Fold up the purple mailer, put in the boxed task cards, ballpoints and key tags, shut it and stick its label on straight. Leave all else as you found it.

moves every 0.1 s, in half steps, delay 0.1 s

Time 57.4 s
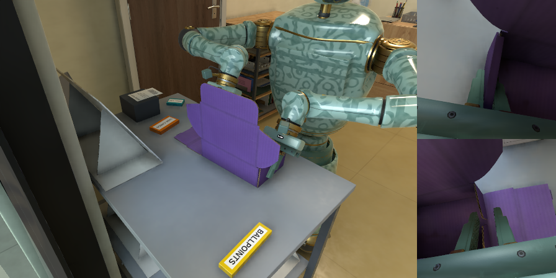C534 R504613441472586457424507565016e484568524 L543630396462582458426500567009e630574392

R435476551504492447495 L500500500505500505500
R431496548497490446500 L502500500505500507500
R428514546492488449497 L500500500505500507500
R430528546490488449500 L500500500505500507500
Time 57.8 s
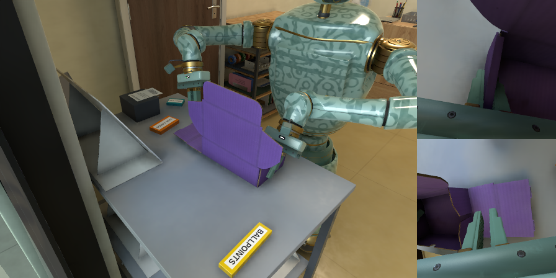C534 R488611453515588455430541558006e480572549 L543630396458582461426494567009e633575392

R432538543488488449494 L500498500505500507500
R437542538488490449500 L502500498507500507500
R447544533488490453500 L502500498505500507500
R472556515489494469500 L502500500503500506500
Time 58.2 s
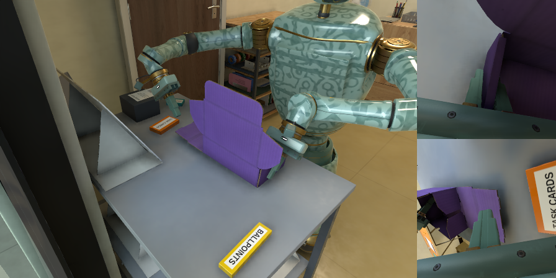C534 R475618460547574451445568549000e481578553 L543629396455582465426488567010e635576391

R496566499492498485500
R504542497
R502512500
hold
